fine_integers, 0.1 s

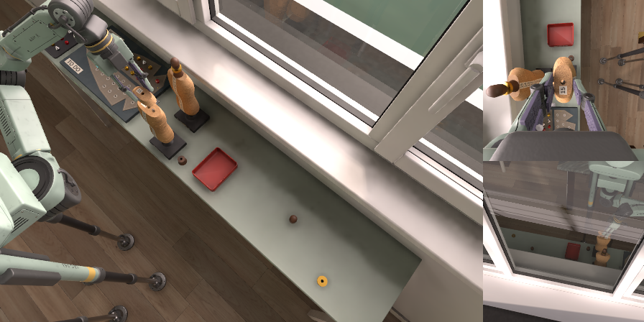R 577 44 327, 10 -31 -95, -99 -4 -9, 35. Base. Camera 435 -530 1006, 26 30 -92, 72 -70 -2
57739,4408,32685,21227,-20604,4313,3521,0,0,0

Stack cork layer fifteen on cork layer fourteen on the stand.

57779,4700,32084,21330,-20520,4321,3232,4,-6,3
